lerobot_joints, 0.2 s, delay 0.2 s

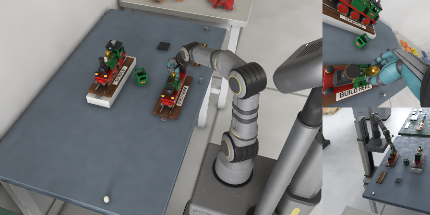R joints 55 1 11 114 -2 29 2, 381 -296 135, -1 1 -100, 71 -71 -2, 28, tips 13 19 105, 21 60 106, 6 60 105. Torso joints 464. Base. Camera 92 698 1061, 22 -64 -74, -95 -32 -1
{"j1.pos": 54.9, "j2.pos": 1.1, "j3.pos": 10.8, "j4.pos": 114.2, "j5.pos": -1.5, "j6.pos": 28.9, "j7.pos": 1.9, "grip.pos": 35, "thumb_x.pos": 12.5, "thumb_y.pos": 19.0, "thumb_z.pos": 104.9, "index_x.pos": 20.5, "index_y.pos": 59.8, "index_z.pos": 105.8, "middle_x.pos": 5.5, "middle_y.pos": 59.6, "middle_z.pos": 105.3, "t1.pos": 464.4, "forward.pos": 0.0, "left.pos": 0.0, "turn_left.pos": 0.0}

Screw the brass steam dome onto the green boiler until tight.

{"j1.pos": 65.1, "j2.pos": 12.0, "j3.pos": 10.7, "j4.pos": 101.3, "j5.pos": 37.2, "j6.pos": 52.6, "j7.pos": -78.6, "grip.pos": 35, "thumb_x.pos": 12.9, "thumb_y.pos": 18.5, "thumb_z.pos": 104.9, "index_x.pos": 20.5, "index_y.pos": 59.0, "index_z.pos": 105.8, "middle_x.pos": 5.5, "middle_y.pos": 58.9, "middle_z.pos": 105.3, "t1.pos": 464.5, "forward.pos": 0.0, "left.pos": 0.0, "turn_left.pos": 0.0}
